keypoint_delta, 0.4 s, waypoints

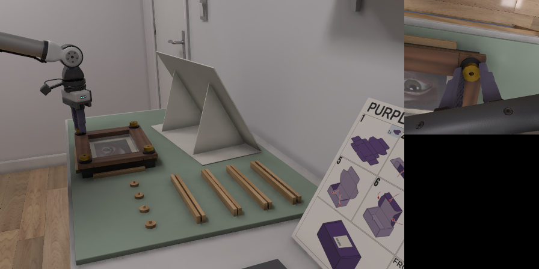R -396 381 1239, 0 100 0, -63 0 78, 23. Base. Camera 456, -1 32 95, 100 4 0

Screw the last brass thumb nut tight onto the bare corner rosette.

R499499500464500499536500500 B500500500
